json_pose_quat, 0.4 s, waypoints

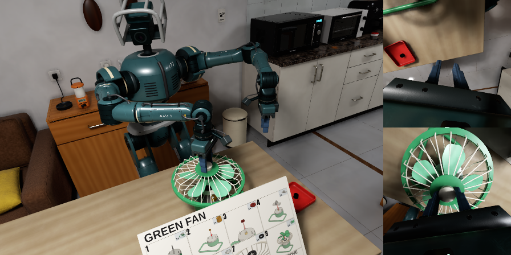R 571 -104 197, 1 0 -100, 47 -88 0, 38. L 542 229 196, 0 0 -100, -77 63 0, 28. Base. Camera 1110 -497 759, -72 46 -52, 58 81 -9
{"right": {"position": [0.571, -0.104, 0.197], "rotation": [0.000, -0.970, -0.245, -0.005], "gripper": 0.038}, "left": {"position": [0.542, 0.229, 0.196], "rotation": [0.001, -0.428, 0.904, 0.002], "gripper": 0.028}, "base": [0.000, 0.000, 0.000]}

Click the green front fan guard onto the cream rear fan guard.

{"right": {"position": [0.571, -0.105, 0.177], "rotation": [0.000, -0.970, -0.244, -0.002], "gripper": 0.001}, "left": {"position": [0.542, 0.229, 0.195], "rotation": [0.000, -0.428, 0.904, 0.003]}}
